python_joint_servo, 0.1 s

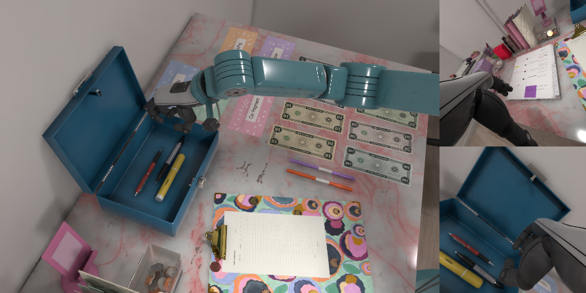R joints 50 55 -8 76 26 -76 41, 598 -619 103, 11 -5 -99, 66 -75 11, 11, tips 17 28 107, 17 66 108, 6 43 74. L joints 99 3 -81 122 54 -115 107, 408 -40 160, 0 0 -100, -100 0 0, 96, tips 15 12 123, 21 -106 124, 4 -106 125. Torso joints 183. Camera 775 -65 815, -28 -52 -80, -90 43 4
right.servo_j([0.877, 0.956, -0.148, 1.321, 0.460, -1.318, 0.709])
right.gripper.move(0.011)
right.move_thumb(0.017, 0.028, 0.107)
right.move_index(0.017, 0.066, 0.108)
right.move_middle(0.006, 0.043, 0.074)
left.servo_j([1.721, 0.057, -1.411, 2.137, 0.947, -2.015, 1.873])
left.gripper.move(0.096)
left.move_thumb(0.015, 0.012, 0.123)
left.move_index(0.021, -0.106, 0.124)
left.move_middle(0.004, -0.106, 0.125)
torso.move(0.183)

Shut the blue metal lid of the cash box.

right.servo_j([0.899, 0.986, -0.188, 1.443, 0.367, -1.319, 0.780])
left.servo_j([1.719, 0.058, -1.412, 2.136, 0.945, -2.013, 1.872])
